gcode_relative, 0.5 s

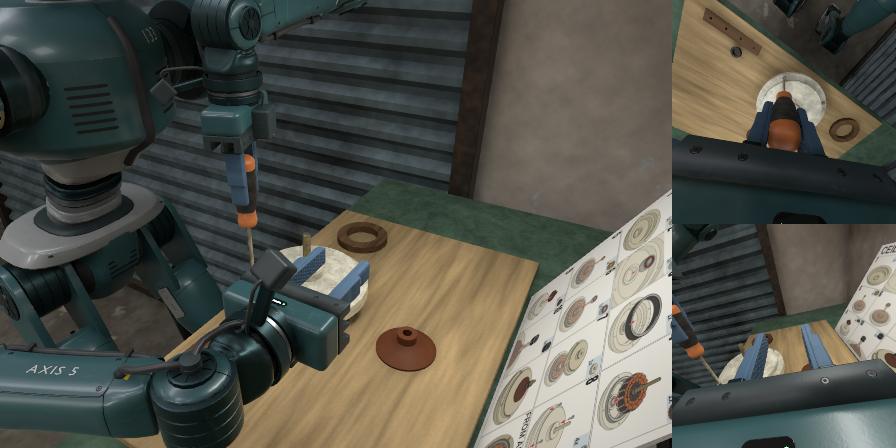R 542 -91 1022, -1 100 0, 100 1 0, 44. L 357 -21 1040, 1 1 -100, -35 94 1, 29. Base. Camera 759 -464 1318, -44 75 -49, 86 51 0

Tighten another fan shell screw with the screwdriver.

T2 G91 G1 X-1.8 Y0.3 Z0.3 A-0.5 B0.3 C61.7 S0.0
